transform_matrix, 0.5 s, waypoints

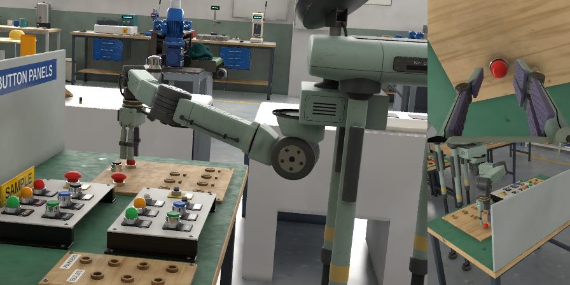R 742 -403 52, 0 0 -100, 25 97 0, 46. Base. Camera 253 1642 532, 11 -97 -20, -99 -12 6
matrix: -0.967 0.253 -0.002 0.742 0.253 0.967 -0.002 -0.403 0.001 -0.002 -1.000 0.052; gripper: 0.046
base: 0.000 0.000 0.000

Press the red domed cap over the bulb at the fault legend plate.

matrix: -0.968 0.253 -0.002 0.743 0.253 0.968 -0.002 -0.403 0.002 -0.002 -1.000 0.032; gripper: 0.006
